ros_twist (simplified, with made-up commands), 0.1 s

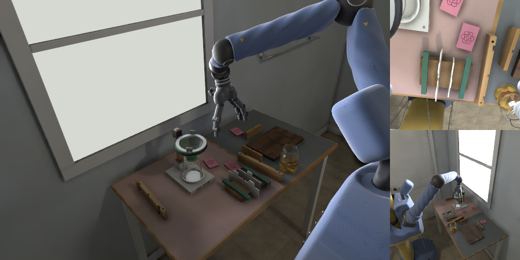R 662 -70 275, -20 -5 -98, 18 -98 1, 150, tips 0 -87 176, 15 86 178, -15 85 178. Base. Camera -103 580 880, 72 -44 -53, -56 -83 -7

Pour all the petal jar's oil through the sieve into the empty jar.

twist: {linear: {x: -0.113, y: -0.257, z: -0.046}, angular: {x: 0.03, y: 0.36, z: -1.20}}
gripper: {position: 0.150}
thumb: {thumb_x: 0.000, thumb_y: 0.000, thumb_z: 0.000}
index: {index_x: 0.000, index_y: 0.000, index_z: 0.000}
middle: {middle_x: 0.000, middle_y: 0.000, middle_z: 0.000}
cmd_vel: {linear: {x: 0.000, y: 0.000}, angular: {z: 0.00}}
